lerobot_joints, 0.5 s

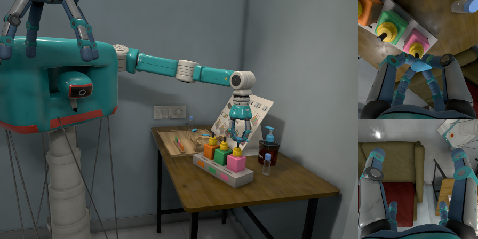R joints 110 63 -83 71 -68 106 123, 512 -320 1216, 0 0 -100, 0 100 0, 126, tips 0 -73 123, 72 0 123, 0 72 123, -72 0 123. L joints 71 44 -60 54 -100 86 81, 611 326 920, 5 -3 -100, 51 86 0, 21, tips 0 18 123, 16 0 123, 0 -16 123, -19 0 123. Torso joints 459. Base. Camera 895 -562 1222, -51 82 -26, 84 53 3
{"right_j1.pos": 110.4, "right_j2.pos": 63.4, "right_j3.pos": -82.5, "right_j4.pos": 71.0, "right_j5.pos": -67.9, "right_j6.pos": 105.8, "right_j7.pos": 122.9, "right_grip.pos": 100, "right_thumb_x.pos": 0.0, "right_thumb_y.pos": -72.6, "right_thumb_z.pos": 123.2, "right_index_x.pos": 72.4, "right_index_y.pos": 0.0, "right_index_z.pos": 123.3, "right_middle_x.pos": 0.0, "right_middle_y.pos": 72.4, "right_middle_z.pos": 123.3, "right_ring_x.pos": -72.4, "right_ring_y.pos": 0.0, "right_ring_z.pos": 123.3, "left_j1.pos": 71.3, "left_j2.pos": 43.8, "left_j3.pos": -59.6, "left_j4.pos": 53.5, "left_j5.pos": -100.0, "left_j6.pos": 85.8, "left_j7.pos": 81.3, "left_grip.pos": 17, "left_thumb_x.pos": 0.0, "left_thumb_y.pos": 18.4, "left_thumb_z.pos": 122.9, "left_index_x.pos": 16.3, "left_index_y.pos": 0.0, "left_index_z.pos": 122.5, "left_middle_x.pos": 0.0, "left_middle_y.pos": -16.5, "left_middle_z.pos": 122.7, "left_ring_x.pos": -19.3, "left_ring_y.pos": 0.0, "left_ring_z.pos": 123.2, "t1.pos": 458.6, "forward.pos": 0.0, "left.pos": 0.0, "turn_left.pos": 0.0}

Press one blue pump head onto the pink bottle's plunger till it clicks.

{"right_j1.pos": 110.5, "right_j2.pos": 63.2, "right_j3.pos": -82.6, "right_j4.pos": 70.7, "right_j5.pos": -67.9, "right_j6.pos": 105.9, "right_j7.pos": 122.8, "right_grip.pos": 100, "right_thumb_x.pos": 0.0, "right_thumb_y.pos": -72.5, "right_thumb_z.pos": 123.2, "right_index_x.pos": 72.3, "right_index_y.pos": 0.0, "right_index_z.pos": 123.3, "right_middle_x.pos": 0.0, "right_middle_y.pos": 72.3, "right_middle_z.pos": 123.3, "right_ring_x.pos": -72.3, "right_ring_y.pos": 0.0, "right_ring_z.pos": 123.3, "left_j1.pos": 70.8, "left_j2.pos": 43.3, "left_j3.pos": -59.9, "left_j4.pos": 52.6, "left_j5.pos": -100.0, "left_j6.pos": 85.0, "left_j7.pos": 77.8, "left_grip.pos": 5, "left_thumb_x.pos": -1.0, "left_thumb_y.pos": 2.4, "left_thumb_z.pos": 113.9, "left_index_x.pos": -1.6, "left_index_y.pos": 3.0, "left_index_z.pos": 113.1, "left_middle_x.pos": -3.0, "left_middle_y.pos": 2.5, "left_middle_z.pos": 112.8, "left_ring_x.pos": 3.7, "left_ring_y.pos": 3.0, "left_ring_z.pos": 110.1, "t1.pos": 458.4, "forward.pos": -0.2, "left.pos": 0.0, "turn_left.pos": 0.0}
